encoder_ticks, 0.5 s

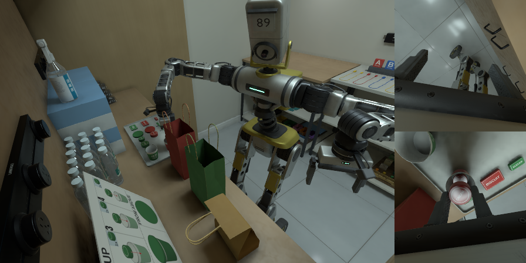R joints 107 60 -111 108 -84 82 -99, 423 -281 993, 0 -1 -100, -57 -82 0, 38. L joints 105 95 -86 125 -80 106 -119, 291 396 1072, 0 0 -100, 50 -87 0, 110. Torso joints 445. Base. Camera 818 458 1574, -50 -65 -57, -74 66 -9
3265,2731,788,3276,1091,2981,920,38,3242,3129,1066,3466,1134,3251,692,110,445,0,0,2048

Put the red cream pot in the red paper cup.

3247,2734,783,3274,1078,2961,914,34,3241,3129,1066,3466,1134,3251,692,110,445,0,0,2048
